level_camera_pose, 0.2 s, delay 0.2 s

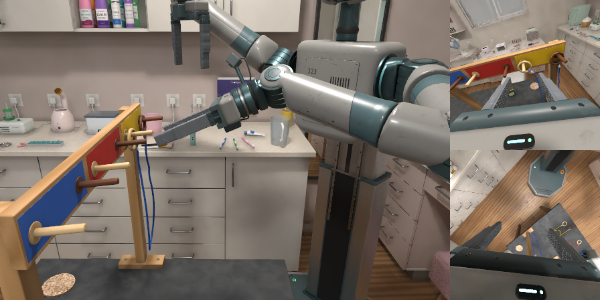R -102 100 1005, 0 100 0, 64 0 -77, 128. L -127 218 671, -92 40 1, 5 8 100, 76. Camera 1447, 0 35 94, 100 0 0
R475525501500600500564500423128 L468554418408540501505508600076

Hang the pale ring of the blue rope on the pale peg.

L487552417409540501505508600076
